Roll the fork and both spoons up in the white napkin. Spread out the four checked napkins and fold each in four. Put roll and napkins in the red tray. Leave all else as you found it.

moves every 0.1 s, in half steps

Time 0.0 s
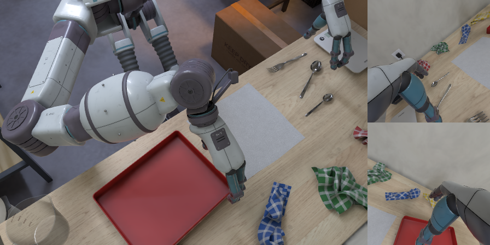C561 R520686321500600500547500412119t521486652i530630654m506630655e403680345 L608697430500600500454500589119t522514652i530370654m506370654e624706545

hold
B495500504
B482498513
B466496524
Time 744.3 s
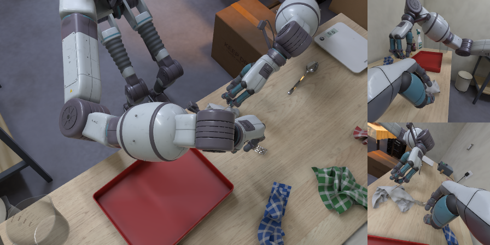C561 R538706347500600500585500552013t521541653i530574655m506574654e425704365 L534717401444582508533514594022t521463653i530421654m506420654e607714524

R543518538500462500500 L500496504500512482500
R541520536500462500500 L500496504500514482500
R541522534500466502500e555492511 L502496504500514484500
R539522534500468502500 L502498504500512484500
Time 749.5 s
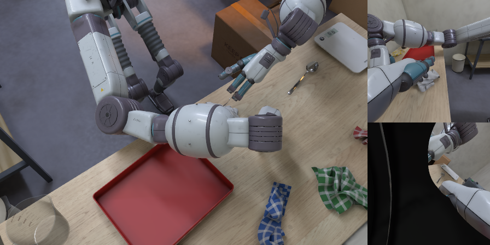C561 R556726364500600500553500585013t521541653i530574655m506574654e449711373 L542717410466593515551505586000t583382598i533399630m507395638e609706525

hold
hold
hold
hold
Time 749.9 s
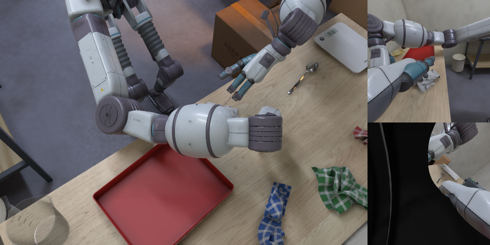C561 R556726364500600500553500585013t521541653i530574655m506574654e449711373 L542717410466593515551505586000t583382598i533399630m507395638e609706525

hold
hold
hold
hold
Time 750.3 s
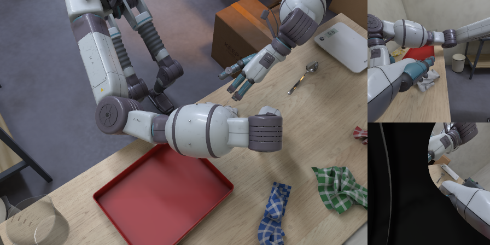C561 R556726364500600500553500585013t521541653i530574655m506574654e449711373 L542717410466593515551505586000t583382598i533399630m507395638e609706525

hold
hold
hold
hold
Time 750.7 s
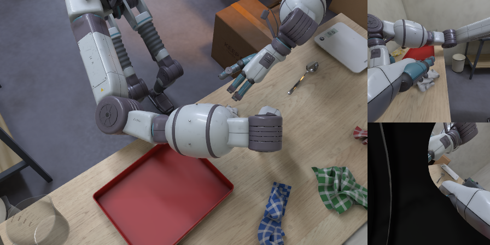C561 R556726364500600500553500585013t521541653i530574655m506574654e449711373 L542717410466593515551505586000t583382598i533399630m507395638e609706525

hold
hold
hold
hold
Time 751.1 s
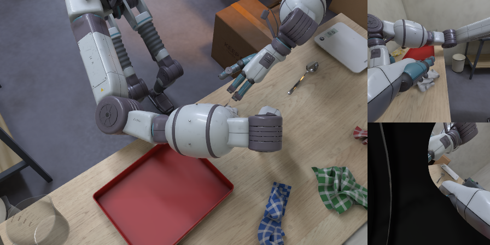C561 R556726364500600500553500585013t521541653i530574655m506574654e449711373 L542717410466593515551505586000t583382598i533399630m507395638e609706525

hold
hold
hold
hold
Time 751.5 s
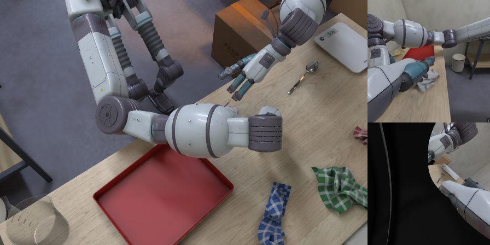C561 R556726364500600500553500585013t521541653i530574655m506574654e449711373 L542717410466593515551505586000t583382598i533399630m507395638e609706525

hold
hold
hold
hold
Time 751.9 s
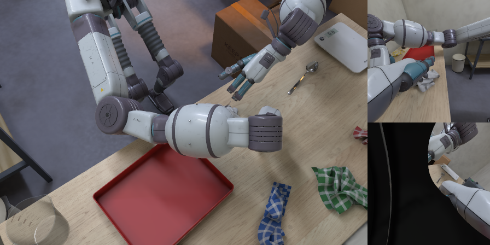C561 R556726364500600500553500585013t521541653i530574655m506574654e449711373 L542717410466593515551505586000t583382598i533399630m507395638e609706525

hold
hold
hold
hold
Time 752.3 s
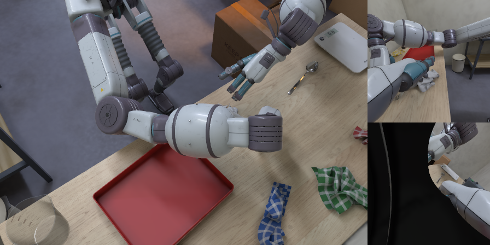C561 R556726364500600500553500585013t521541653i530574655m506574654e449711373 L542717410466593515551505586000t583382598i533399630m507395638e609706525

hold
hold
hold
hold
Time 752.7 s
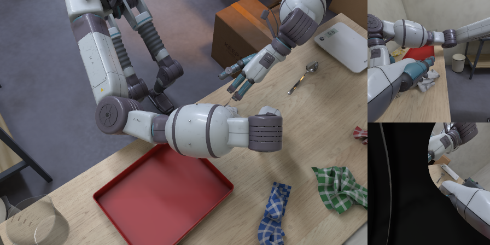C561 R556726364500600500553500585013t521541653i530574655m506574654e449711373 L542717410466593515551505586000t583382598i533399630m507395638e609706525

R498498498t500497500i500503500m500503500 L505504513498494496500
R498494496t500493500i500507500m500507500 L510510527495486491500
R497490492t500490500i500510500m500510500 L510514539493482487500
R497488492t500489500i500511500m500511500 L512518543493478485500
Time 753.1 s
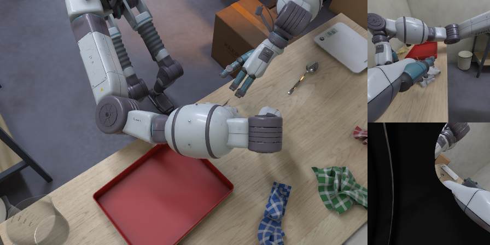C561 R556725363500600500553500585029t521533653i530583655m506583654e449710373 L544720416472596508542505590000t583382598i533399630m507395638e611705533

R497490488t500489500i500511500m500511500 L512524541494476483500e507482573
R498490484t500489500i500511500m500511500 L511526537492476483500e504482567
R498486482t500489500i500510500m500510500 L505528529494478483500e503488555
R496486482 L502530520493480485500
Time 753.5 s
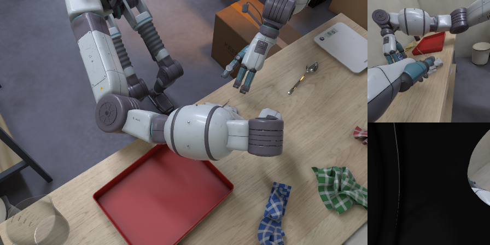C561 R555722360500600500553500585056t521520653i530596655m506596654e450708372 L547725422483598500527505596000t583382598i533399630m507395638e612702546

R498482478 L499538508495484485500
R499482472 L498544502497486486500
R501482470 L498544496499488488500
R501488472 L498538496499490490500
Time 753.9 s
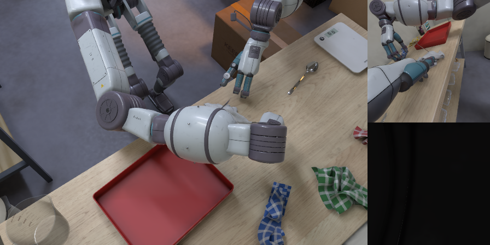C561 R555719354500600500553500585060t521518653i530598655m506598654e451704372 L547734422492600497517505598000t583382598i533399630m507395638e611704548

R504492482504500502500 L501522494497494494500
R507496491508500505500 L503508492496498496500
R511500495513502509500 L507502489498500496500
R513500495519504514500e541468512 L509502487500500496500
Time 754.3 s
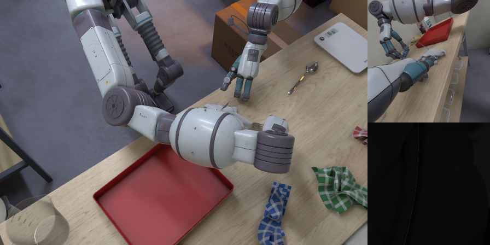C561 R556718352496600506554497584060t521518653i530598655m506598654e456700373 L548736421495600495515506599000t583382598i533399630m507395638e611706547

R515502495524504518500e553454517 L512502483
R515502495528504521500e568446526 L512500481500500498500
R515502495528504521500e577448539 L514500481498500498500
R514502497524504518500e586446546 L514500481498500498500
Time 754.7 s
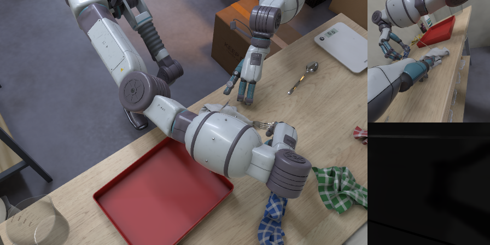C561 R558718352482594529558486581060t521518653i530598655m506598654e470690379 L550737416497600495515505599000t583382598i533399630m507395638e611706544

R512506505521500516500e581440554 L514500483
R506504505513500511500e566442548 L511500485500500498500
R500498496504502504500 L509500487
L507498487
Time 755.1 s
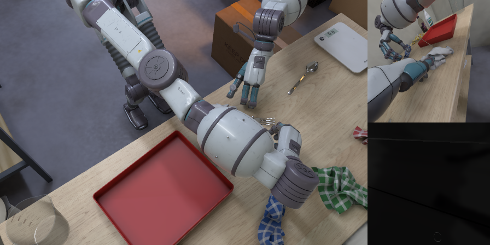C561 R560718353477590537559483579060t521518653i530598655m506598654e483679388 L553737414498600495516505599000t583382598i533399630m507395638e611706542

L505500490
hold
hold
hold
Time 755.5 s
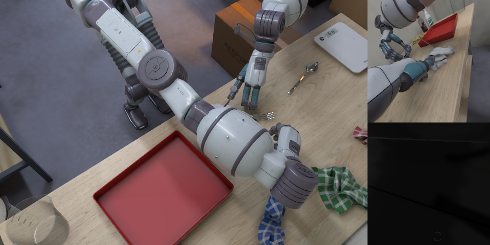C561 R559718353477590536559483579060t521518653i530598655m506598654e483679388 L553737412498600495516505599000t583382598i533399630m507395638e611707541

hold
hold
hold
hold
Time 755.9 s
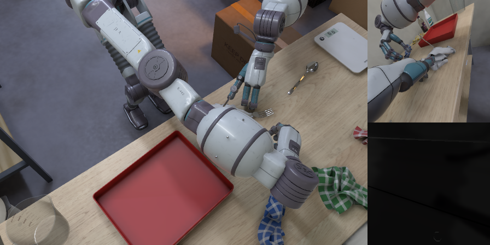C561 R559718353477590536559483579060t521518653i530598655m506598654e483679388 L553737412498600495516505599000t583382598i533399630m507395638e611707541

hold
hold
hold
hold
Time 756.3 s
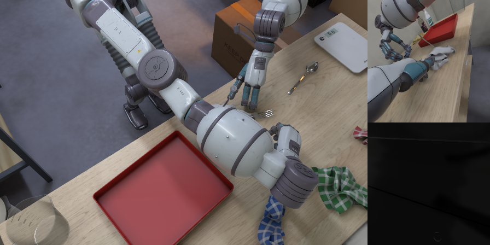C561 R559718353477590536559483579060t521518653i530598655m506598654e483679388 L553737412498600495516505599000t583382598i533399630m507395638e611707541

hold
hold
hold
hold
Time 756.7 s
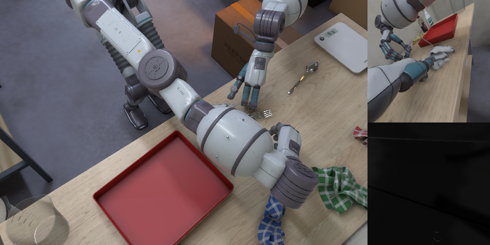C561 R559718353477590536559483579060t521518653i530598655m506598654e483679388 L553737412498600495516505599000t583382598i533399630m507395638e611707541

hold
hold
hold
hold
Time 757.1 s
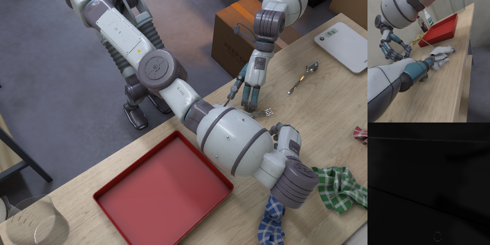C561 R559718353477590536559483579060t521518653i530598655m506598654e483679388 L553737412498600495515505599000t583382598i533399630m507395638e611707541

hold
hold
hold
hold
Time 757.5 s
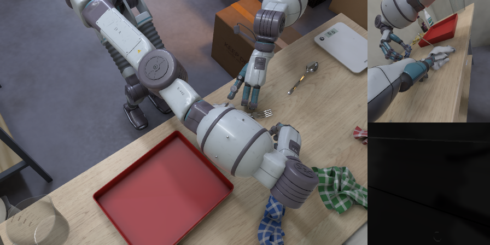C561 R559718353477590536559483579060t521518653i530598655m506598654e483679388 L553737412498600495515505599000t583382598i533399630m507395638e611707541

hold
hold
hold
hold
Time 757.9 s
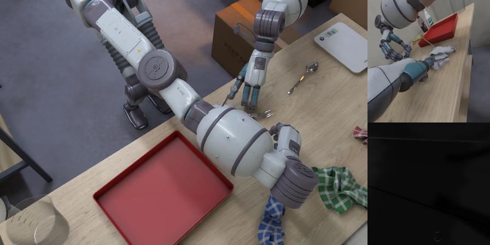C561 R559718353477590536559483579060t521518653i530598655m506598654e483679388 L553737412498600495516505599000t583382598i533399630m507395638e611707541

hold
hold
hold
hold
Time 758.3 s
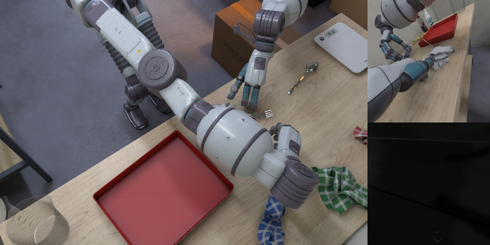C561 R559718353477590536559483579060t521518653i530598655m506598654e483679388 L553737412498600495516505599000t583382598i533399630m507395638e611707541

hold
hold
hold
hold
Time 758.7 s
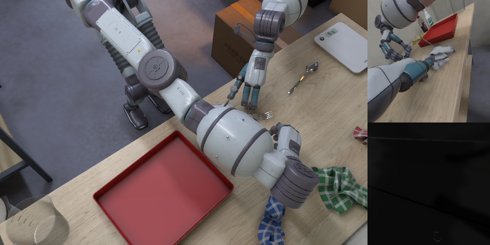C561 R559718353477590536559483579060t521518653i530598655m506598654e483679388 L553737412498600495516505599000t583382598i533399630m507395638e611707541

hold
hold
hold
hold
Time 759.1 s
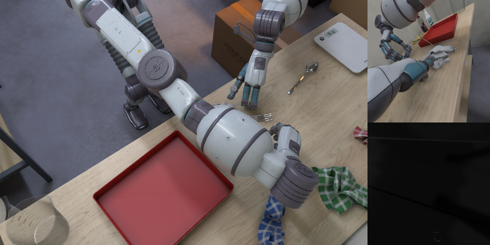C561 R559718353477590536559483579060t521518653i530598655m506598654e483679388 L553737412498600495516505599000t583382598i533399630m507395638e611707541

hold
hold
hold
hold
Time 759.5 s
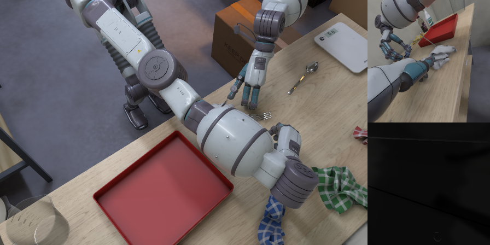C561 R559718353477590536559483579060t521518653i530598655m506598654e483679388 L553737412498600495516505599000t583382598i533399630m507395638e611707541

hold
hold
hold
hold
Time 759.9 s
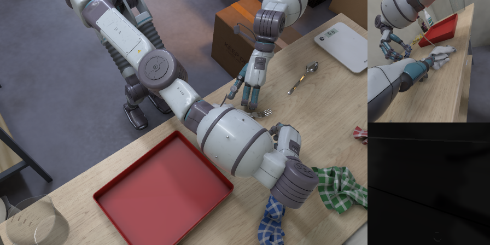C561 R559718353477590536559483579060t521518653i530598655m506598654e483679388 L553737412498600495516505599000t583382598i533399630m507395638e611707541

hold
hold
hold
hold
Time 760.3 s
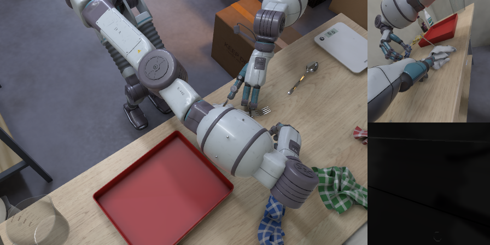C561 R559718353477590536559483579060t521518653i530598655m506598654e483679388 L553737412498600495516505599000t583382598i533399630m507395638e611707541

R498500498494500497500t500502500i500499500 L501500490
R492500499490500495500t501504500m500499500e423524447 L500500480500502498500
R482500498487500491500t501507500i500496500m500498500 L499500472500504496500
R480500500485498489500t500501500i500499500m500499500 L499500468498506496500
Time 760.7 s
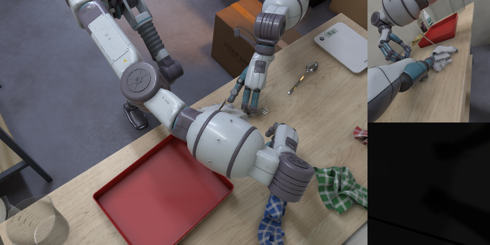C561 R557718352481594528558488580053t522522653i530596655m506597654e471683379 L553737408499600495517505598000t583382598i533399630m507395638e611707537

R482500500483498486500t500498500m500499500 L501500466498506496500e499498468
R486502503483500486500 L501500464498506496500
R486502501483500488500 L502500462500506496500
R486502501485498489500 L499502464500508496500
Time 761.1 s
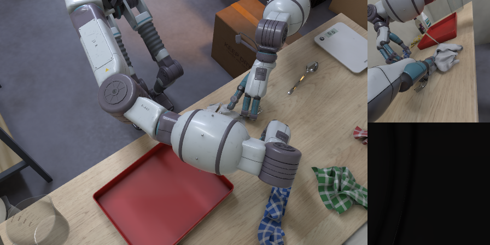C561 R555719352488598515556494582056t521520653i530596655m506596654e456686372 L554736400502600495522505597000t583382598i533399630m507395638e610707530

R492502501487498489500 L499502468498508496500
R496502504489498491500 L501502470498508496500
R500502504489498491500 L499500470498510496500
R498504502491498491500 L501500470498512496500
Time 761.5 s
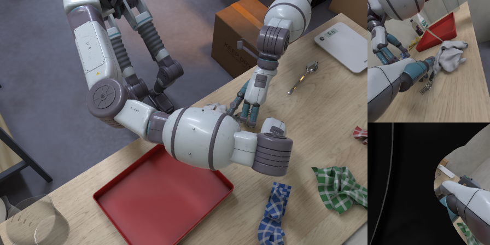C561 R554719352494600507555497583056t521520653i530596655m506596654e449688369 L554737395504600494528505596000t583382598i533399630m507395638e609708523

R498504502491498491500 L499500470498512496500
R498502500491498493500 L501500472498510496500
R498502500494498495500 L498500478498510498500
R500502502496498496500 L499500486498508498500
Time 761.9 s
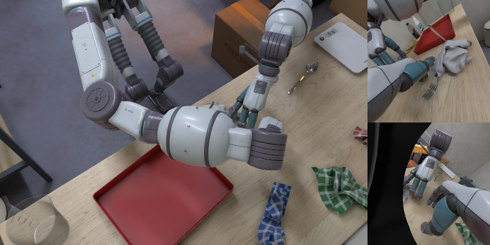C561 R554720352499600501554500584056t521520653i530596655m506596654e445689368 L553737389506600492537505593000t583382598i533399630m507395638e608708518

L501500492
hold
hold
hold
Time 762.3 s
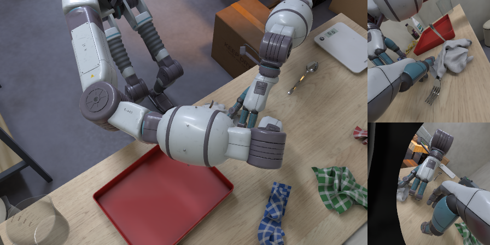C561 R554720352500600500553500585056t521520653i530596655m506596654e444689367 L553737388506599492538505593000t583382598i533399630m507395638e608708517

hold
hold
hold
hold
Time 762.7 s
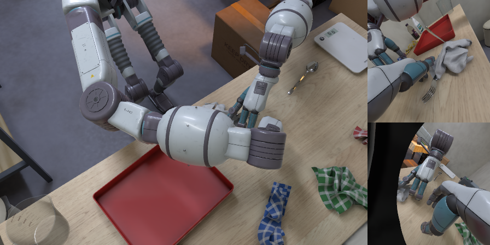C561 R554720352500600500553500585056t521520653i530596655m506596654e444689367 L553737388506599492538505593000t583382598i533399630m507395638e608708517

hold
hold
hold
hold
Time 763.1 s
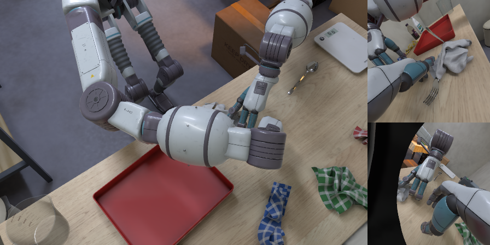C561 R554720352500600500553500585056t521520653i530596655m506596654e444689367 L553737388506599492538505593000t583382598i533399630m507395638e608708517

hold
hold
hold
R486472497498508502500t500502500i500498500m500498500e481478492 L508482499
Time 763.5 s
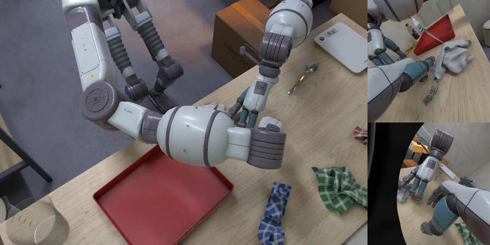C561 R554720352500600500554500584056t521520653i530596655m506596654e444689367 L554737388506599492538505593000t583382598i533399630m507395638e608708517

R471444491494516503500t500505500i500495500m500495500 L518462496
R453420490491522505500t500508500i500491500m500492500 L524442496
R446420493491526505500t500504500i500495500m500495500 L528438501e508464501
R446428495491526507500t500504500i500495500m500495500 L536440505500498498500
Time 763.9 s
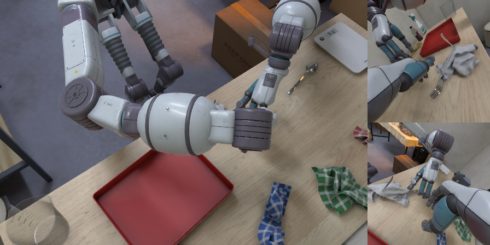C561 R544704350495600494567507574042t522526653i530589655m506589654e434681364 L559725387507599492537505593000t583382598i533399630m507395638e609703517

R448444499493522509500t500503500i500497500m500496500 L541444514502494500500
R445456507491520511500t500504500i500497500e447464491 L548446525502486502500
R439460512491520511500t500502500m500499500 L559446532504476504500
R434462520491520511500t500508499i500494499m500497500 L565446538503468506500
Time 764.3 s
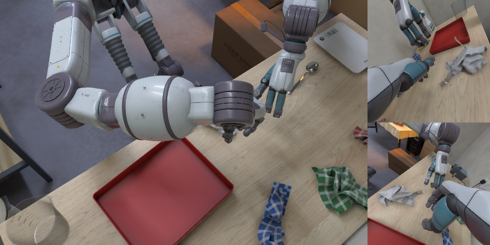C561 R532695351486598489576518562035t522530653i530585655m506585654e422674362 L570714393505600494525504597000t583382598i533399630m507395638e611697522

R434464522491518513500t499500500i500499500m500501500 L568446543505464507500
R440472522493516513500t499500500i500501500m500501500 L570450545505462507500e510464545
R446476521493514511500t500498500m500501500 L567458540505462507500e508466541
R454484518495512510500 L555468535506468505500
